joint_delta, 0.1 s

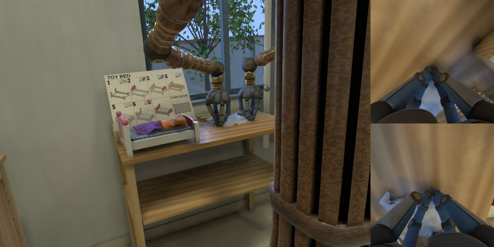R joints 49 81 -113 91 79 -68 -82, 694 -309 783, 0 0 -100, -60 80 0, 3, tips 0 -9 181, 10 0 184, -1 13 182, -13 -2 179. L joints 5 72 -99 69 76 -76 -31, 700 -113 782, -1 0 -100, 14 99 0, 0, tips 0 7 183, 10 -2 184, 1 -12 178, -11 -2 181. Torso joints 344. Base. Camera -445 514 1144, 90 -34 -26, -37 -92 -8

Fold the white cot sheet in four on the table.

R502501501504500500501497t500524484i463500476m501465476r529502480 L502501501505498500504500t500473484i462502476m499524484r533502477 B500500500
